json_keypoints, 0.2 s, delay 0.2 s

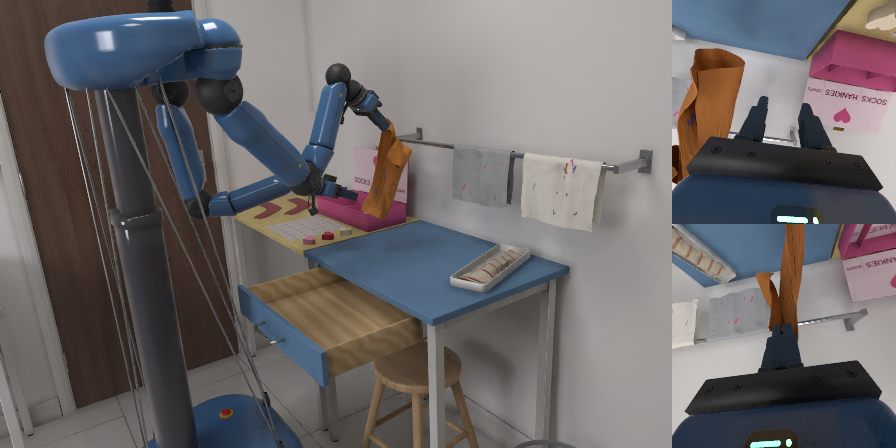R 642 -100 1224, 70 0 -72, 0 100 0, 2. L 599 57 981, 92 -1 -40, 1 100 0, 44. Base. Camera -377 -1503 1431, 48 83 -29, 85 -52 -7
{"right": {"points": [558.3, -100.0, 1310.0, 641.9, -111.0, 1224.0, 642.0, -89.1, 1224.0]}, "left": {"points": [488.7, 58.6, 1029.5, 598.9, 89.4, 981.3, 598.2, 25.5, 981.2]}, "base": [0.0, 0.0, 0.000]}

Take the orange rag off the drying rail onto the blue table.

{"right": {"points": [558.1, -100.0, 1310.2, 641.7, -111.5, 1224.2, 641.8, -88.6, 1224.2]}, "left": {"points": [443.7, 51.4, 1027.2, 561.2, 69.5, 990.4, 553.0, 4.3, 990.7]}, "base": [-0.1, 0.0, 0.000]}
